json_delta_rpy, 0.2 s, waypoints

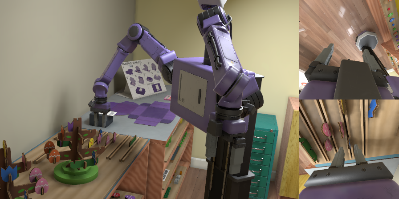R 308 -574 880, 0 0 -100, 76 -65 0, 32. L 333 483 1149, 0 0 -100, 0 -100 0, 94. Base. Camera 922 1194 1560, -44 -86 -27, -90 44 6

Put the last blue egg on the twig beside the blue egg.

{"right": {"position": {"x": -0.8, "y": 0.4, "z": -13.2}, "rotation": {"roll": 0.0, "pitch": 0.0, "yaw": -0.5}}, "left": {"position": {"x": 0.1, "y": -0.1, "z": -0.1}}}
